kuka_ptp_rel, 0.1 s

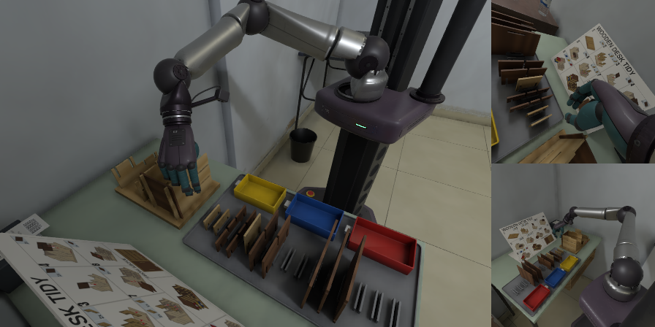R joints 53 72 76 78 -39 51 -49, 639 -25 167, 3 5 -100, 53 85 5, 14, tips 15 32 124, 23 61 125, 6 62 125, -10 40 66, -21 39 60. Torso joints 682. Base. Camera 767 361 558, -44 -61 -66, -79 61 -5

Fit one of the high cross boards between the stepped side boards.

PTP_REL {A1 -1.10, A2 0.54, A3 0.40, A4 0.54, A5 0.06, A6 1.43, A7 -2.40}
GRIP(14.3)
